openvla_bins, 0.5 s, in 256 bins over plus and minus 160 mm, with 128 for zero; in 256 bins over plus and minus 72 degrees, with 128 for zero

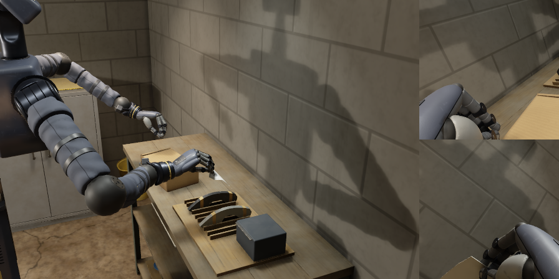R -6 96 1402, 74 40 54, 51 -85 -8, 0, tips 15 43 124, 22 54 125, 4 53 125, -12 47 121, -28 50 109. L -210 -22 1818, 45 89 0, -87 44 20, 0, tips 15 -41 124, 21 -51 126, 4 -49 125, -12 -51 122, -27 -53 109. Base. Camera 809, 0 -93 -37

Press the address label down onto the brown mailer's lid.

83 100 209 128 125 127 0 128 128 128 128 128 128 128 128 128 128 128 128 128 128 128 128 128 128 128 128 128 0 128 128 128 128 128 128 128 128 128 128 128 128 128 128 128 128 128 128
